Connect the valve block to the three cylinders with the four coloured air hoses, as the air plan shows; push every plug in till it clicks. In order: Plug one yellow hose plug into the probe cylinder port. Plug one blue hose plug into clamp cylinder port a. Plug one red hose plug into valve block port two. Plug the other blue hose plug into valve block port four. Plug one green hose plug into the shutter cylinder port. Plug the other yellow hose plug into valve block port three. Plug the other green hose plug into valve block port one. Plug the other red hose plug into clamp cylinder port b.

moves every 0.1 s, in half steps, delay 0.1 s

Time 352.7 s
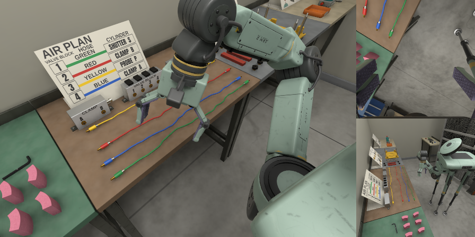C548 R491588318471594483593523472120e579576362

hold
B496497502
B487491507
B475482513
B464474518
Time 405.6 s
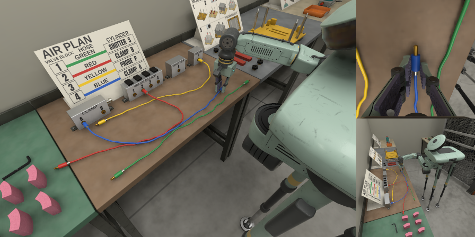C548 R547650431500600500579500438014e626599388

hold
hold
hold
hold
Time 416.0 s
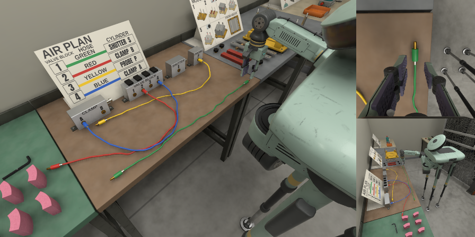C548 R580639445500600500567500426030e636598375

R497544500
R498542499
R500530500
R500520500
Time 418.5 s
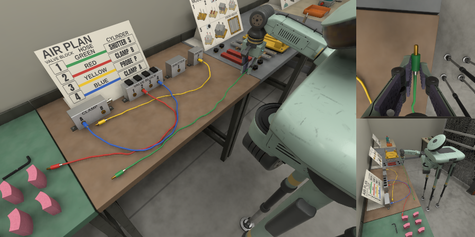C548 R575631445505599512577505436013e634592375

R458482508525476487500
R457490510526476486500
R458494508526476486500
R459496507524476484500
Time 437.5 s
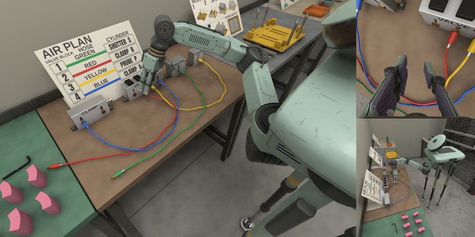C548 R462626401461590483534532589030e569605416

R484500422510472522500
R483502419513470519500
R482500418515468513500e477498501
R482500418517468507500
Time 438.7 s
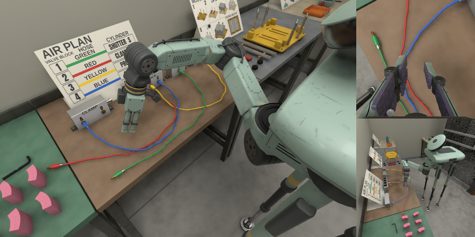C548 R452626352472595490468501595030e536591409

R488500426515474476500e409462449
R486504422513474477500e408466441
R483508413513474477500
R485522417510476480500
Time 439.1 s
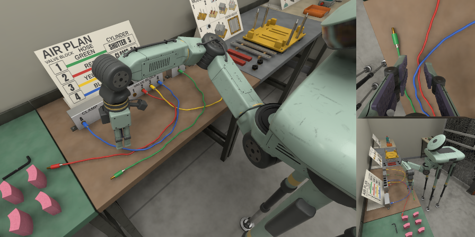C548 R449627335491599496450498586030e516584397

R489542434506480487500
R492550458504486493500
R496542483
R500528497
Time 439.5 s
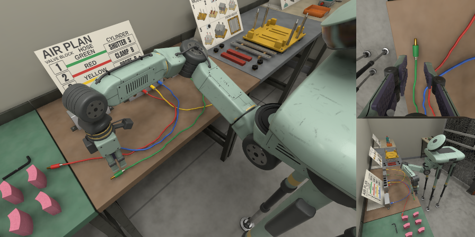C548 R446635323500600501439500579030e505587390

R502514501
hold
hold
R499506502e504496501
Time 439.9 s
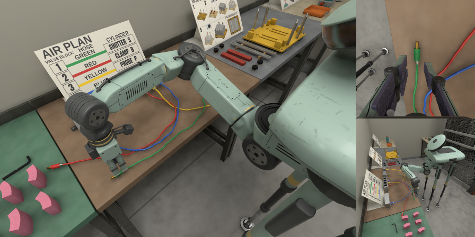C548 R446638323500600501439499579030e505588391

R499514504
R499526504
R499536504498498499500
R500542503
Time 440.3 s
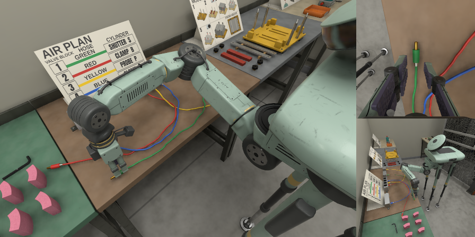C548 R446643324500600500439500579030e505590392

R502540501
R500530500
R500518500
R500508500
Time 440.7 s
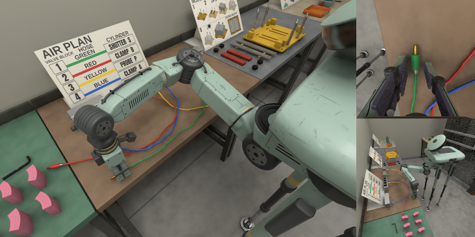C548 R446650324500600500438500579030e505594393

hold
hold
R500500500500500500470
hold
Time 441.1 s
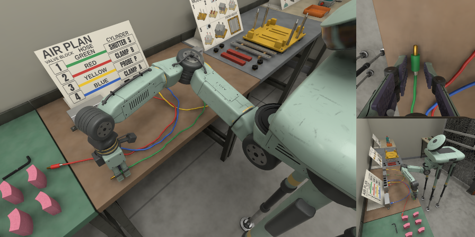C548 R446650324500600500438500579029e505594393

hold
hold
hold
hold
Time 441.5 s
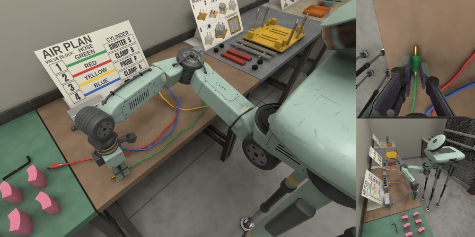C548 R446650324500600500438500579014e505594393

hold
hold
hold
hold
R500486500e504486498
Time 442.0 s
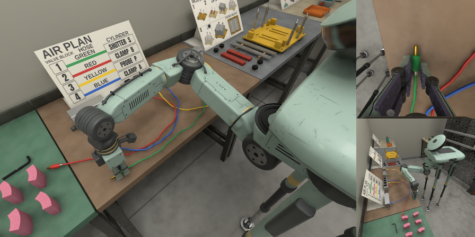C548 R446650324500600500438500579013e505594393

R500468500
R500442500500504503500
R500424503498508506500
R501422517495514514500e536464513
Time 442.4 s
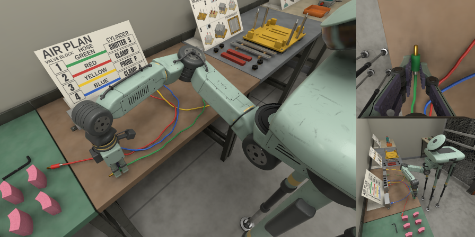C548 R446641324499600500440499580013e507588392

R502432531494522522500e556470530
R504450544493524526500e555510546
R503468551491524529500e557534553
R502484552489522528500
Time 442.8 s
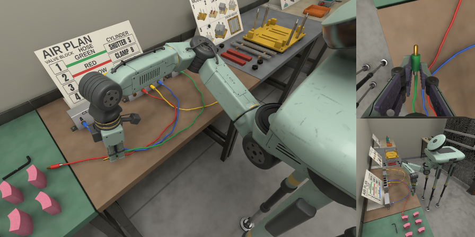C548 R447628331482598496453495588013e519588401

R503490551488522529500
R503496548486522528500
R502498549485522526500
R502498547485520526500
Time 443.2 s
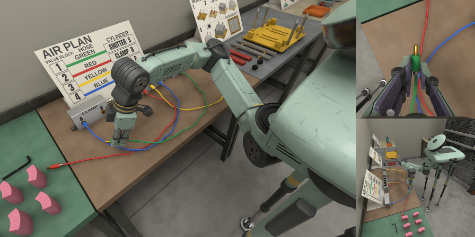C548 R447626342460591492470495595013e534596410

R503500548483522525500
R505500549480522523500e574546525
R503500554479524521500e572552521
R505498558477524517500e568556517
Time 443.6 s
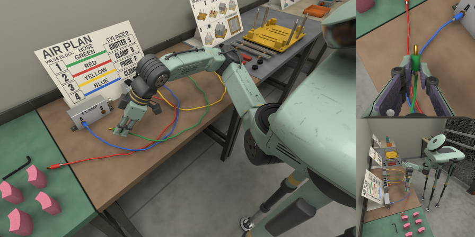C548 R448626353443581489486504599013e550607416

R507500559475524510500e556550509
R507500562476526503500e550538507
R507500565474528496500
R507500562477526487500
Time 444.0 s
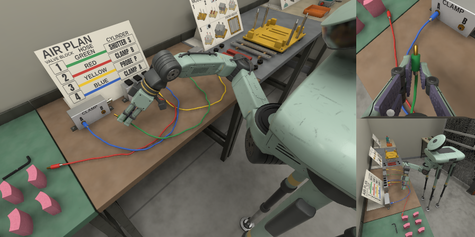C548 R449625366436575486505522597013e561616418

R507502562480524480500
R506502556484522476500
R508500555486522474500
R508500552488522471500
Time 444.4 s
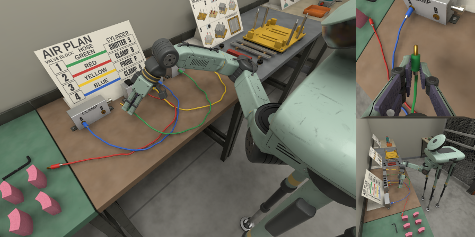C548 R451626379445582485526534591013e561613418

R506502551490522469500e483456495
R508502552492522469500
R508502555492520469500e481448491
R508502558494520471500e480450490
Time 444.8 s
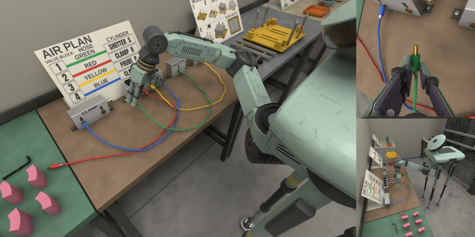C548 R453626390462591486547533582013e557604416

R508508560495522469500e474462490
R509524566497524470500e474480493
R509542566497524473500e479496497
R506562548499516483500e492520503
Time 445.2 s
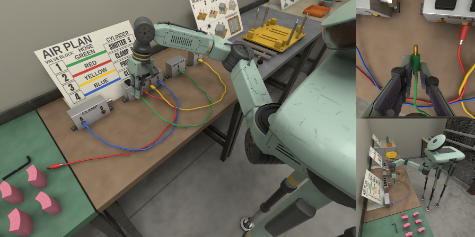C548 R455630404481597486566523571013e552599415

R501574523500508494500e505532507
R500564506
R500540500
R501520498
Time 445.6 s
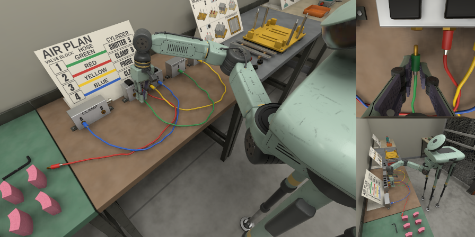C548 R455643408485598486572520567013e552605416

hold
R500500500
hold
R499500502
R491498511500498500500
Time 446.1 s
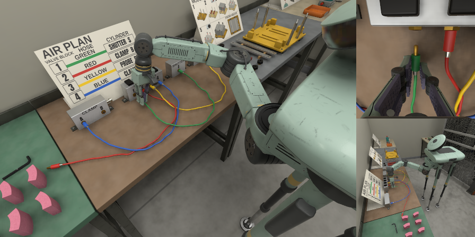C548 R455645408485598486571520567013e553606416

R483498517
R483498517500498500500
R485500514
R488498514
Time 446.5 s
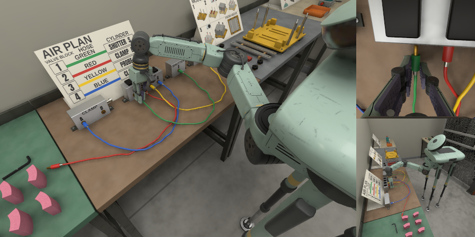C548 R452645412485598486571520568013e549606416

R488498514
R487500515502502501500
R484498518
R484498518503502503500e494494498
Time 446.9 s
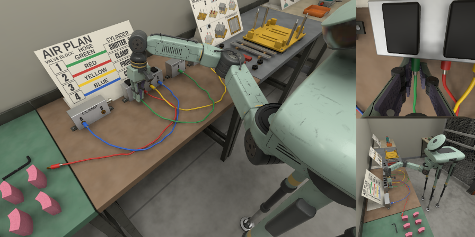C548 R450645414486598486571520567013e546606415

R486496519503502505500e496494499
R486496519e498494499
R487498518
hold
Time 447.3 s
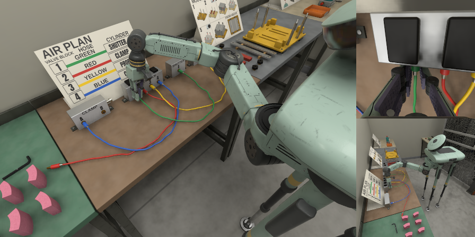C548 R449645415485598485571521568013e545605415

R488496516506504505500
hold
hold
R494498510505500504500
R496498505503498503500
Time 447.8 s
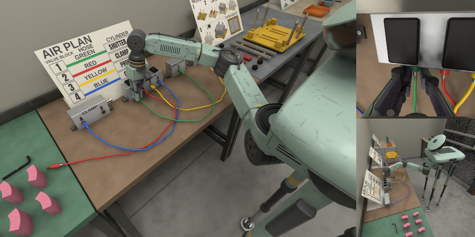C548 R449645415486598486571520568013e545605415

R500500500502498501500
R501500498500498500500
R503500497
hold
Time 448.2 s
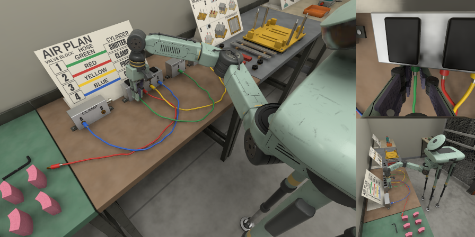C548 R449645415485598486570520569013e545605415

hold
R503500497498498499511
hold
R500500497
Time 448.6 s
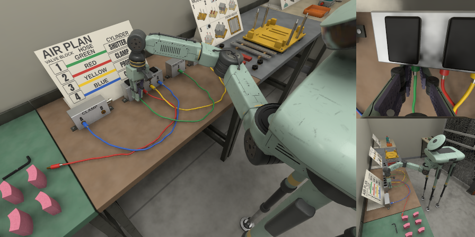C548 R449645415486598486569520569019e545605415

hold
R500500500
hold
R502492501
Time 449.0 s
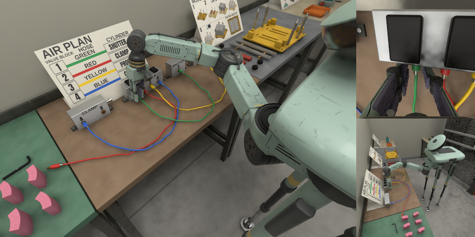C548 R449645415486598485569520569025e545605415

R500478506502502501500
R502456507
R506434505502498501500e498464493
R493426486500492506500e492462491
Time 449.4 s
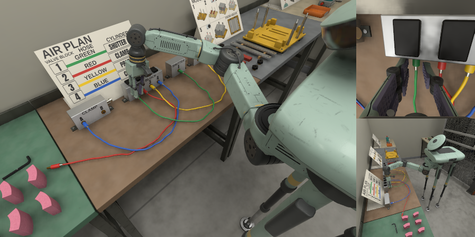C548 R449636416485598486569520569025e545601414

R469434454499486513500e484474491
R449458428498480520506e478494494
R441480416499478526500e483512498
R442494420500478530500e487524502
